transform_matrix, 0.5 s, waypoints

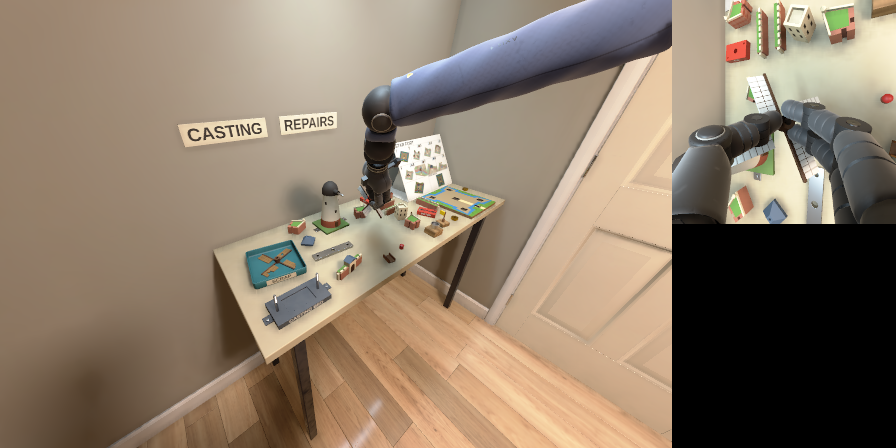R 871 -150 170, 57 -11 -81, -76 -46 -47, 2, tips 0 -13 176, 15 6 176, -15 16 178. Base. Head -1 31. Camera 145 -5 510, 85 -1 -53, -1 -100 0
matrix: 0.320 -0.756 0.571 0.871 -0.883 -0.457 -0.110 -0.150 0.344 -0.469 -0.813 0.170; gripper: 0.002; thumb: 0.000 -0.013 0.176; index: 0.015 0.006 0.176; middle: -0.015 0.016 0.178
base: 0.000 0.000 0.000
head: -0.014 0.549

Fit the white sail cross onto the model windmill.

matrix: 0.129 -0.739 0.661 0.868 -0.988 -0.151 0.025 -0.137 0.081 -0.656 -0.750 0.166; gripper: 0.000; thumb: 0.000 -0.010 0.175; middle: -0.015 0.010 0.176
